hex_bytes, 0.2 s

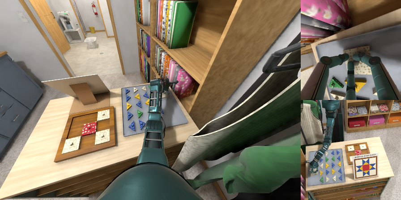R 122 547 628, 22 90 37, -47 43 -77, 12, tips 0 -14 153, 12 7 152, -13 7 152. Base. Camera 1421, 0 72 69, 100 0 0

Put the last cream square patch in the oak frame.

88E8997BA75E803803EA8800800800800800800800800800800800800
